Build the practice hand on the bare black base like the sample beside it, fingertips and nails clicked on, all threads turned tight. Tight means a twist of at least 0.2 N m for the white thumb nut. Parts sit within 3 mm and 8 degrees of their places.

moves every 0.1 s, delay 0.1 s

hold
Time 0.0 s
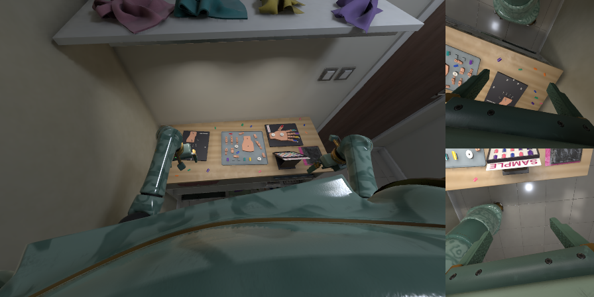C560 R617667313499600499598501519110e593605246 L455663322501600500402501480110e445608250

hold
Le491500501
hold
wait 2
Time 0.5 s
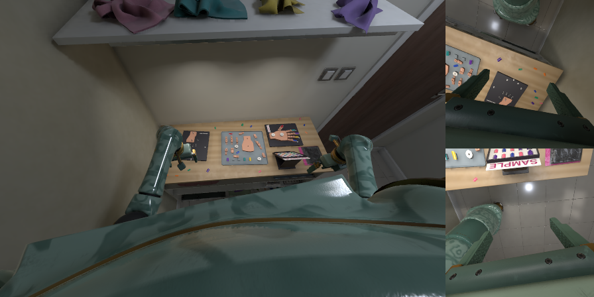C560 R617667313499600499598501519110e593605246 L455663322501600500402501480110e442607250

hold
B500499499
B503494494
B509486484
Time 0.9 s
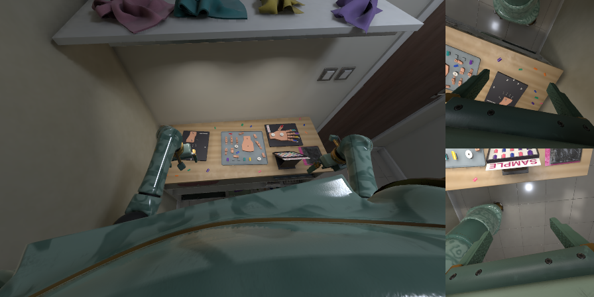C560 R617667313499600499598501519110e593605246 L455663322501600500402501480110e443607250

B515476472
B519467462
B522460454
B525454448
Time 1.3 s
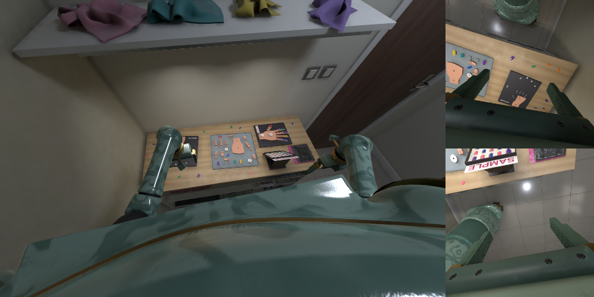C561 R617667313500600499598501519110e594605246 L455663322501600500402501480110e443607250

B527451444
B528450442
B528450443
B526453447
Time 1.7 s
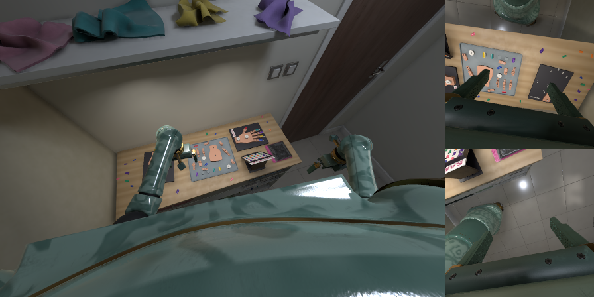C560 R617667313499600499598501519110e591605246 L455663322501600500402501480110e440607247

B523458453
B520465460
B516473469
B510483480
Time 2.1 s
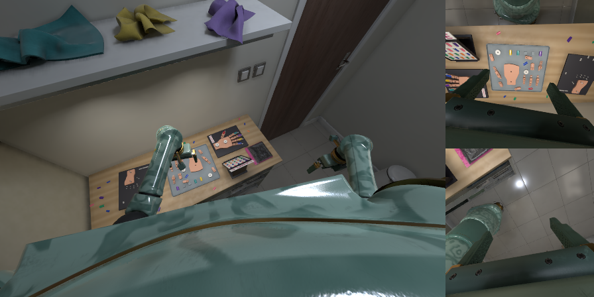C561 R617667313499600499598501519110e592605246 L455663322501600500402501480110e441607250

B504492491
hold
hold
hold
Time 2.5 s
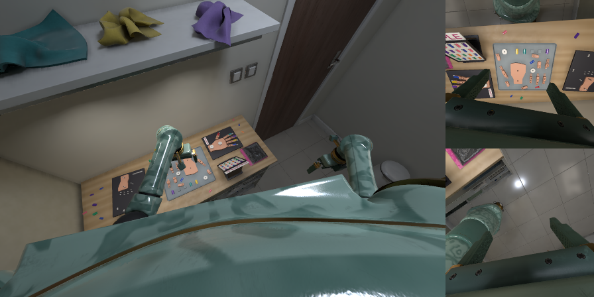C560 R617667313499600499598501519110e593605246 L455663322501600500402501480110e443607250

hold
hold
L498498500
L494494497
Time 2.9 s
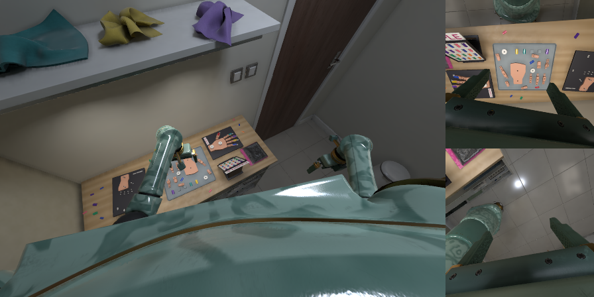C561 R617667313499600499598501519110e593605246 L455663322501600500402501480110e442608250

L488486494
L483480493
L480477494500500501500
L480478494
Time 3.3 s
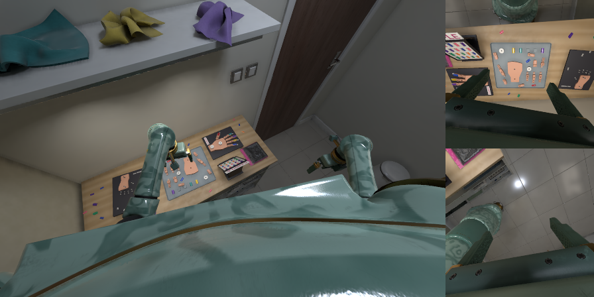C560 R617667313499600499598501519110e593605246 L450656320501600500402501480110e442608248

L486483495
L492491497
L497496499
hold
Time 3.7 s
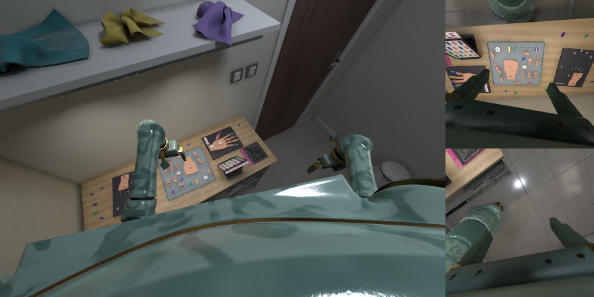C560 R617667313499600499598501519110e593605246 L444651318500600500402501480110e443609247

L500500500
hold
hold
R500503500 L499503499
R500508500e506505498 L499508500e499508501
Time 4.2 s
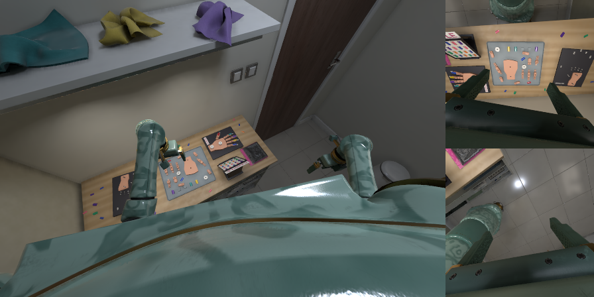C560 R617667313499600499598501519110e593605246 L444651318500600500402500480110e443609247

R500514500e510511497 L500514500e500516501
R500519499e510516497 L501519500e501521501
R500523500e509516498 L501523500e499521500
R500526500e508517499 L500526499e497521500
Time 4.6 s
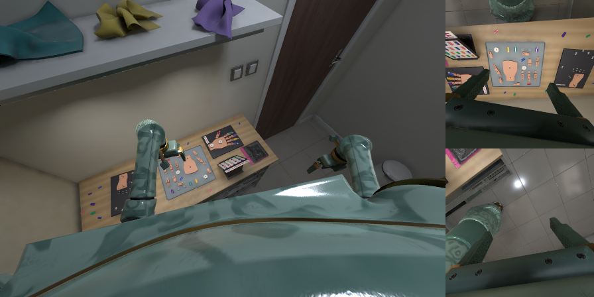C560 R617667313499600499598501519110e596603245 L444651318500600500402500480110e443609247

R500524500e506517499 L499524499e498521500
R499521500e506517499 L500521500e500521500
R499520499e505517498 L500520500e500521501
R500520500e505518499 L500520500e500521501
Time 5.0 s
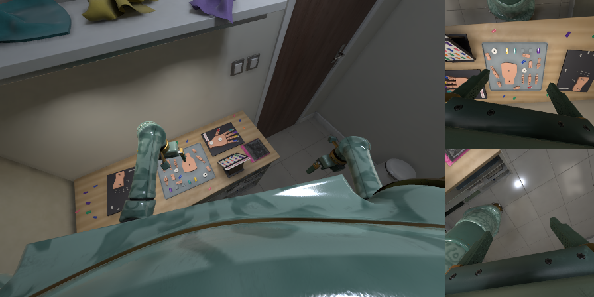C560 R617669313499600499598501519110e599601245 L444652318500600500402500480110e442609246

R500521500e505518499 L500521500e500521501
R500520500e506518499 L500520500e501521501
R500520499e506517499 L500520500e501521501
R500520500e506517499 L500520499e500521500
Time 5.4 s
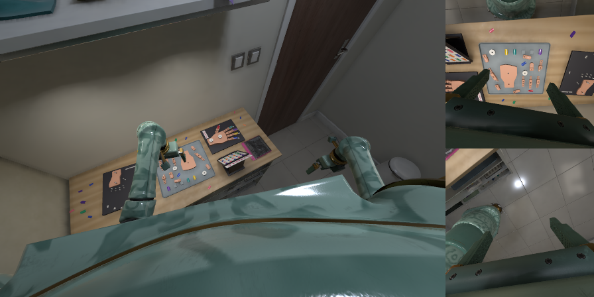C560 R617669313499600499598501519110e601600244 L444652318500600500402500480110e442609246

R500520500e505517500 L500521499e500521500
R500520500e506517500 L500520500e500521501
R500521500e507516500 L500521500e500521501
R500521500e507516499 L500521500e500521501
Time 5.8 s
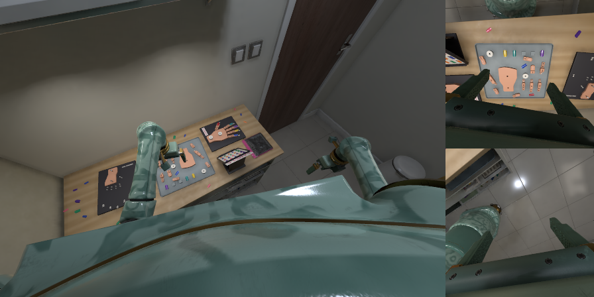C560 R617669313499600499598501519110e604598244 L444652318500600500402500480110e442609246

R500520499e508515499 L500521499e500521500
R500519500e509514500 L500519499e501521501
R500516500e511512500 L500516500e503521501
R500511500e512508499 L500511500e504518502
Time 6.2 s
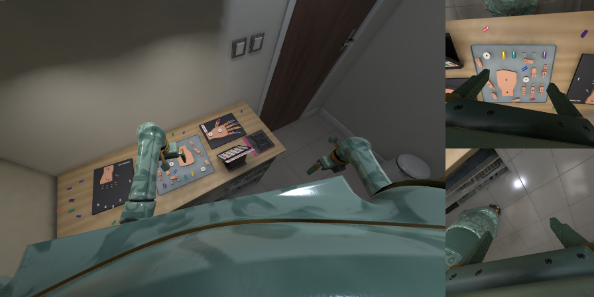C560 R617669312499600499598501519110e607596244 L444652317500600500402500480110e442609245

R499505500e511500500 L499505500
R499501500e507496501
R500500499
hold
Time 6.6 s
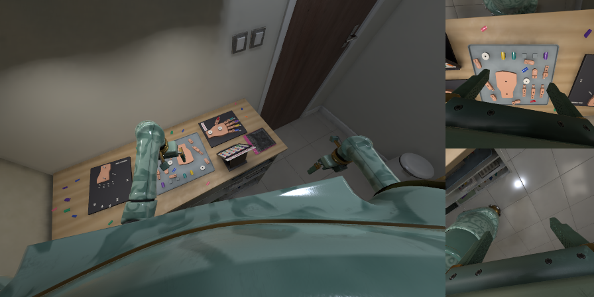C560 R617667312500600499598501519110e612592243 L444650317500600500402500480110e443609245

hold
hold
L500500500e486500501
Le468499503
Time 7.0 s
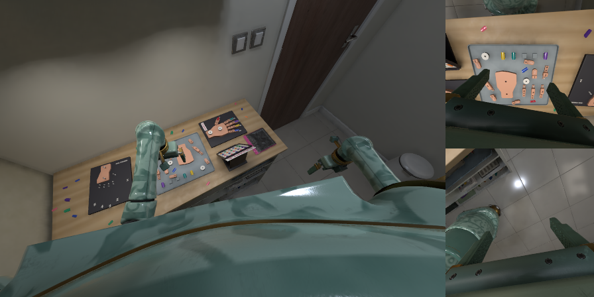C560 R617667312499600499598501519110e612592243 L444650317500600500402500480110e443609245

L500500500e456496505
L500500500e453491507
Le453487510
Le454483512
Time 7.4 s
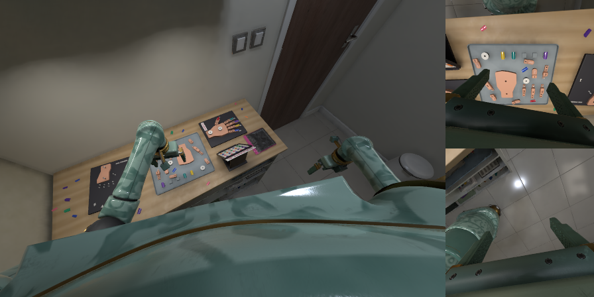C560 R617667312499600499598501519110e612592243 L445650317499600500402500480110e428607247

Le457479515
Le460476517
Le464474518
Le468472519
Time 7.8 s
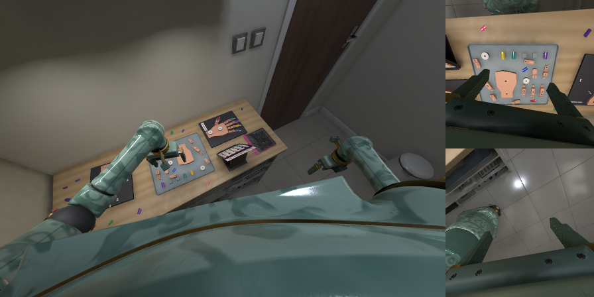C560 R617667312499600499598501519110e612592243 L445650317499600500402499480110e410599253

L501500500e473469520
Le477468521
Le480468521
Le484468521
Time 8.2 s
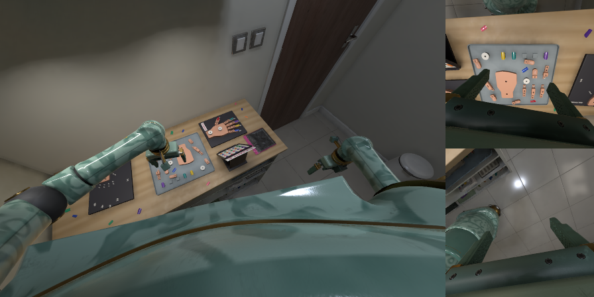C560 R617667312499600499598501519110e612592243 L445651317499600500402499480110e398587262

L500499499e488467521
Le492469520
hold
hold
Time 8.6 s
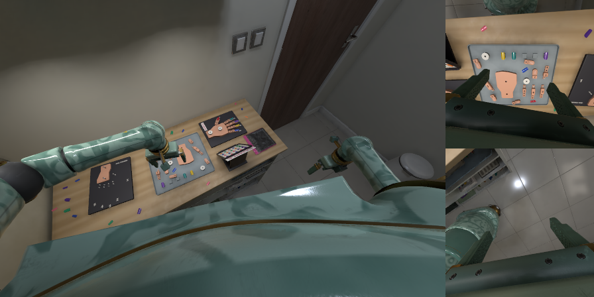C560 R617667312499600499598501519110e612592243 L445650317499600500402499480110e393573271

hold
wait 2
R500499500 L500499500
Re502503499 Le498499502
Re503505498 Le497501503
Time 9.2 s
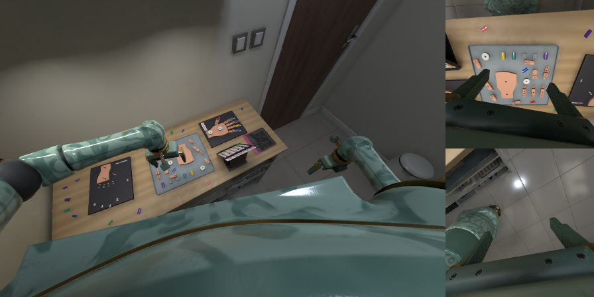C560 R617667312499600499598501519110e612592243 L445650317500600500402500480110e392572272

Re504506498 Le497504502
Re504506498 Le497505501
Re505507498 L500499500e496506501
Re505508498 Le496507502
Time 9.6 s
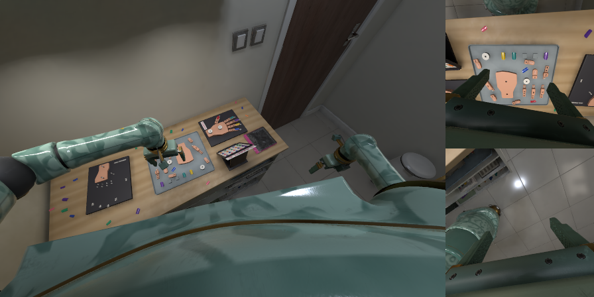C560 R617663312499600499598501519110e613590242 L445646316500600500402500480110e391569272

Re506508498 Le495507502
R500499500e507509498 Le495507503
Re507509498 Le495509503
Re508510498 L500499500e495509503
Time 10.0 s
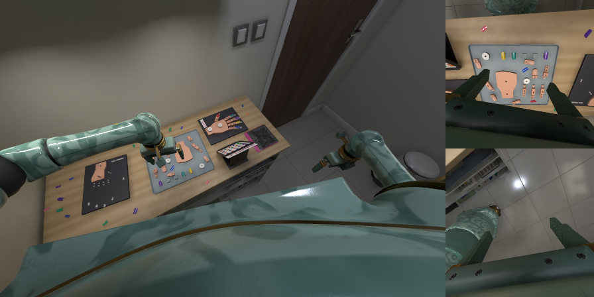C560 R618656311500600499598501519110e617588240 L445639316500600500402500480110e389566272

Re508510498 Le495509503
Re508510498 Le495509504
Re508509499 Le495509504
Re508509499 Le495510504
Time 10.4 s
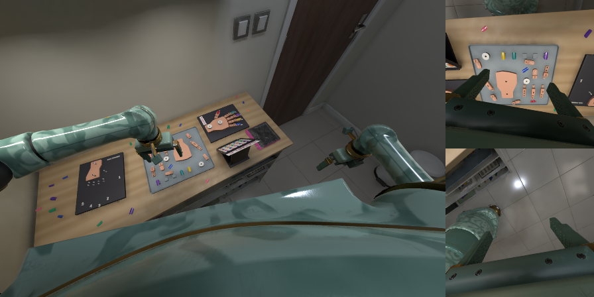C560 R618648310500600499598501519110e619584239 L445632315500600500402500480110e388562272

Re508509499 Le495510504
Re508509499 Le495509504
Re508508500 Le496509505
Re507508500 Le496509505
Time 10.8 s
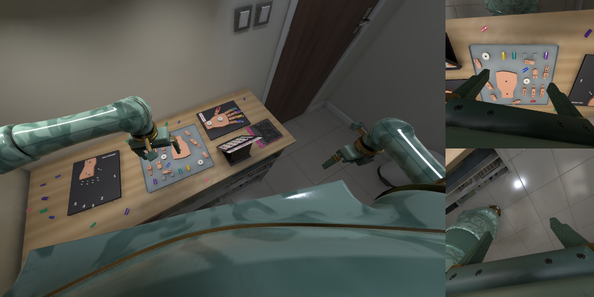C560 R618639308500600499598500519110e623579237 L445623313500600500402500480110e386557272

R500500499e506508500 Le496509505
Re506508500 Le496508505
Re506509500 Le496508505
Re506509501 L500500500e496508505
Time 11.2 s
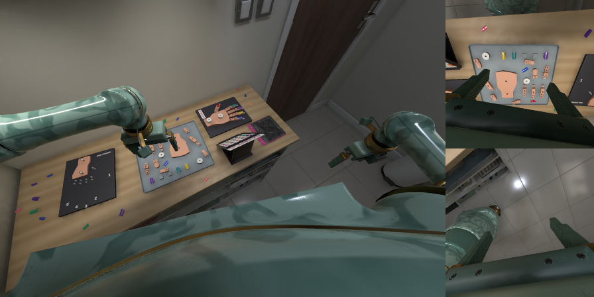C560 R619629306500600499598501519110e627573234 L446613311500600500402500480110e384552273

Re505509501 Le496509505
R499500500e505509501 Le497508505
Re504509501 Le497508505
Re504509501 Le497507505
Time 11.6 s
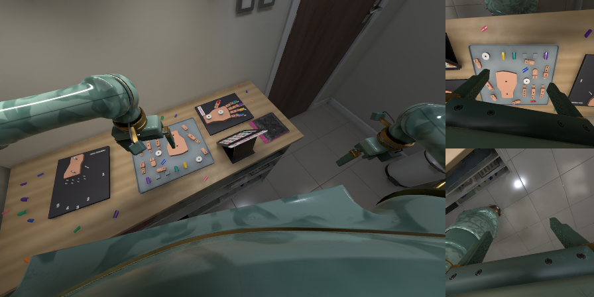C560 R619621304500600499598501519110e629568233 L446605309500600500402500480110e383546272

Re503509501 Le497507505
Re503509501 Le497507505
R500500500e502508501 L500500500e498507505
Re502507501 L500501500e498505504
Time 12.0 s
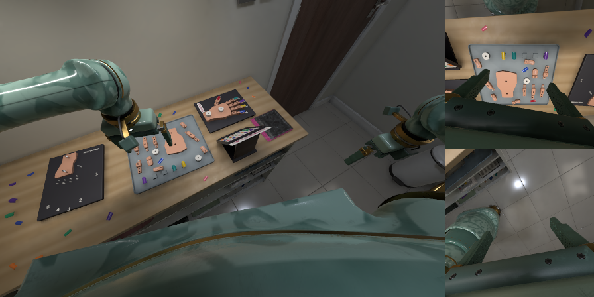C560 R619613301499600499598501519110e631564230 L447596306500600500402500480110e383541272

Re501505501 Le499504503
R500501499e501504500 Le499503502
Re501503500 Le499503502
hold
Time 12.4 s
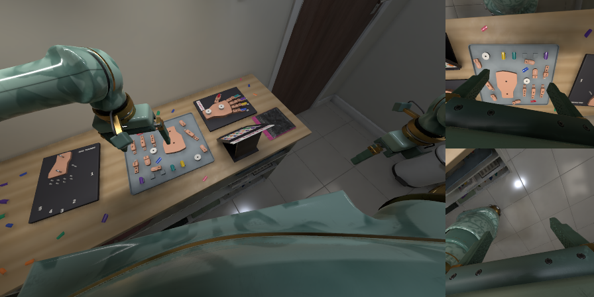C560 R620608299500600499598501519110e632561229 L447592304500600500402500480110e382538271

hold
hold
hold
hold
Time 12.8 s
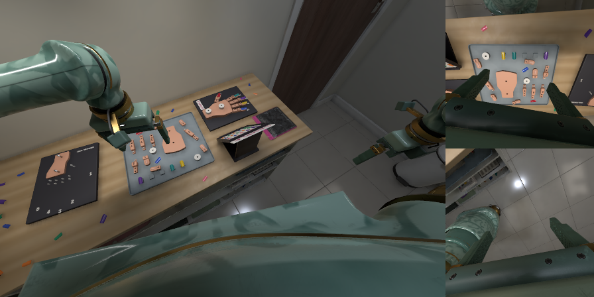C560 R620607299500600499598501519110e632561229 L447590304500600500402500480110e382537271

L497504500500499499500
L492509501500499499460
L478520502500498499460
L464531503500496500460
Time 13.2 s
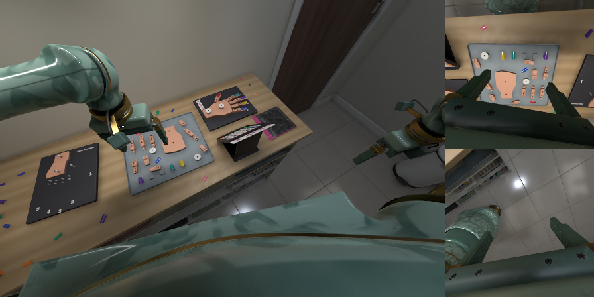C560 R620607299499600499598501519110e632561229 L445592304500600500402500479090e381539270

L452540504500494500461
L446543505500494500500
L451545504501495501500
L462545503501496501500
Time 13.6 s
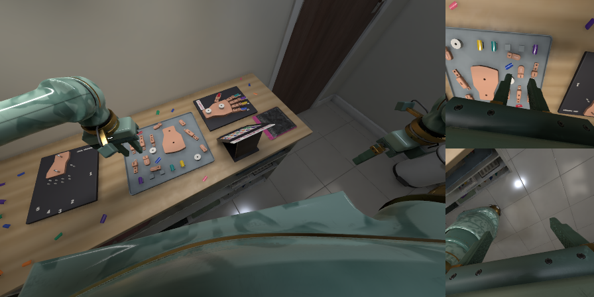C560 R620607299499600499598501519110e632561229 L427608306501600499404501472031e374547257

L478541502
L490535502
L497524501
L500513500
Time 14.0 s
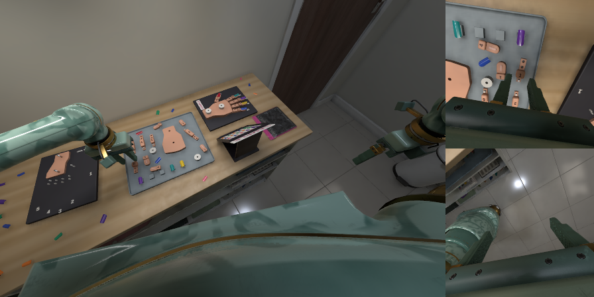C560 R620607299500600499598501519110e632561229 L416627308501600500405500469031e373556251

L501505500
L501502500
hold
hold
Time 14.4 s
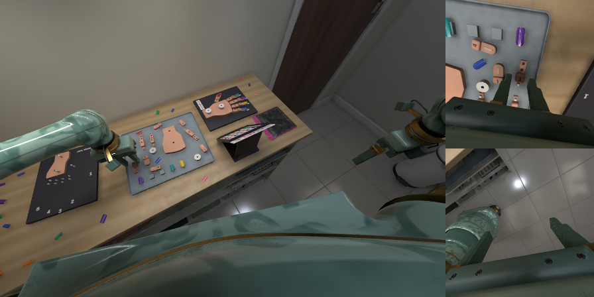C560 R620607299500600499598501519110e632561229 L416629308500600500405500469031e373557251

hold
L499503500500499500500
L499506501
L499508500
L499508500
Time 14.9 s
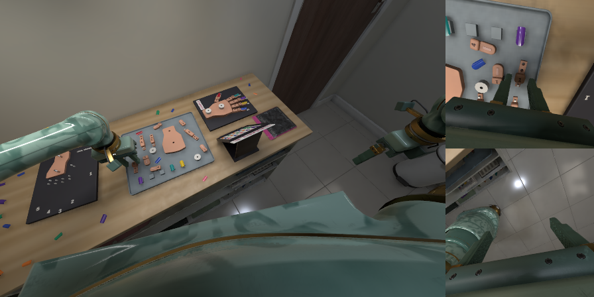C560 R620607299500600499598501519110e632561229 L416630308500600500405501468031e373557251

L500508500
L500507500
L500505500
L500503500500500500469
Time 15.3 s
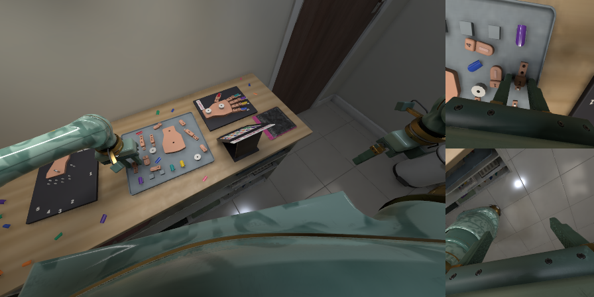C560 R620607299500600499598501519110e632561229 L416634308501600500405501468031e374559252

hold
hold
hold
L500499499
L500489499
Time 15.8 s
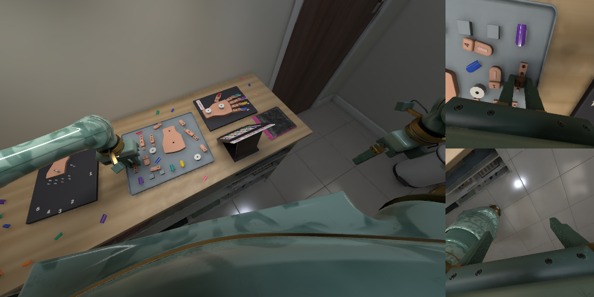C560 R620607299500600499598501519110e632561229 L416635308500600500405500468020e374559252

L499478500
L497476500500502500500
L494480499500507500500
L485483499500519500500
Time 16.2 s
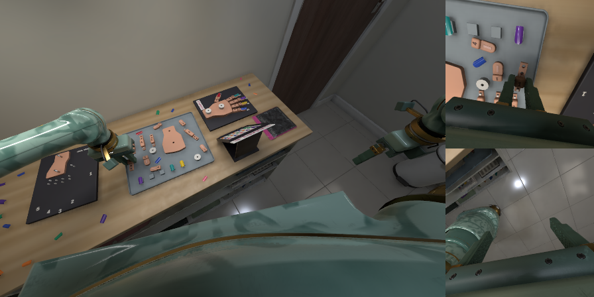C560 R620607299500600499598501519110e632561229 L415627308501600500404501470020e373556251

L475485498499531500500
L465490497499543500500
L458496496500551500500
L455499495500555500500
